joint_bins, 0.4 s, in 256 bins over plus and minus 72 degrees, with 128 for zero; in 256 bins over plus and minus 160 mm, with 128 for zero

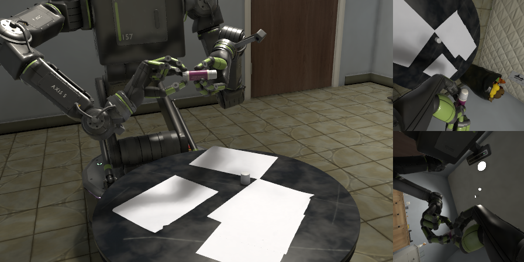R joints 83 28 -123 79 49 81 -7, 459 22 673, 24 97 1, -59 14 79, 13, tips 15 33 123, 25 60 125, 4 62 125, -10 43 56, -22 42 51. L joints 12 12 -8 132 42 -77 148, 468 66 674, 56 -81 19, -33 -1 94, 15, tips 14 -30 124, 23 -61 125, 5 -60 125, -10 -43 56, -22 -42 51. Torso joints 62. Camera 1306 -210 869, -89 28 -35, 31 95 -5

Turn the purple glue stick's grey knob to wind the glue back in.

144 131 129 130 87 113 89 0 128 128 128 128 128 128 128 128 128 128 128 128 128 128 128 128 128 128 128 128 128 128 1 128 128 128 128 128 128 128 128 128 128 128 128 128 128 128 128
